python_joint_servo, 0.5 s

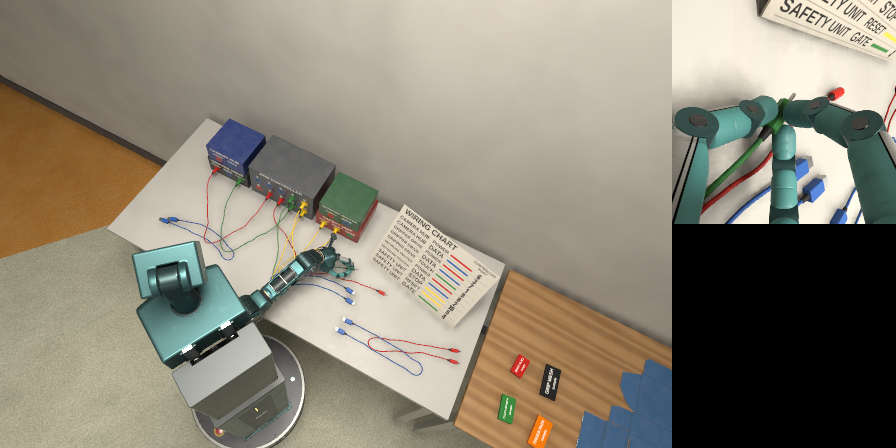R joints 83 16 85 5 -55 87, 68 -559 849, -51 -65 -56, -85 32 41, 9, tips 0 -14 153, 8 4 151, -14 8 153. Torso joints 680. Base. Camera -364 -35 2449, 34 -33 -88, -58 -81 8
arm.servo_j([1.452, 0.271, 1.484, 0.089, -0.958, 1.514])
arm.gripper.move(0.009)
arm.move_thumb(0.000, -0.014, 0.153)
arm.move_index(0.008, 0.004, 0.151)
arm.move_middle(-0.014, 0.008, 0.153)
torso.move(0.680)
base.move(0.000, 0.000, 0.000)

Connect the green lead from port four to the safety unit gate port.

arm.servo_j([1.470, 0.255, 1.531, 0.168, -0.997, 1.400])
arm.gripper.move(0.007)
arm.move_thumb(0.000, -0.012, 0.152)
arm.move_index(0.010, 0.006, 0.151)
arm.move_middle(-0.010, 0.006, 0.152)
